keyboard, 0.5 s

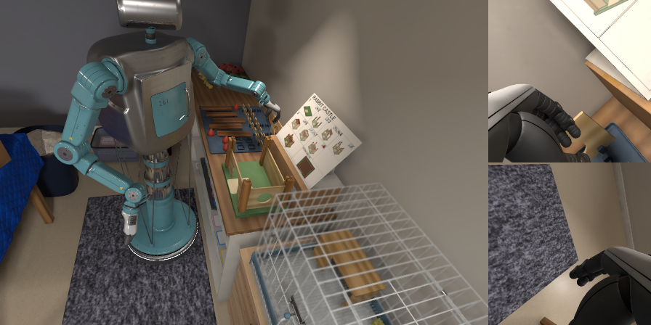R -376 1042 648, -55 83 12, 34 35 -87, 96, tips 15 -12 123, 21 106 124, 4 106 125. L 278 773 1289, 6 100 2, -97 6 -25, 20, tips 16 -29 124, 21 -65 125, 4 -64 125. Base. Camera 1774, 10 65 75, 99 -15 0

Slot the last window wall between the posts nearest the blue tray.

L> d62 f29 w81 x1
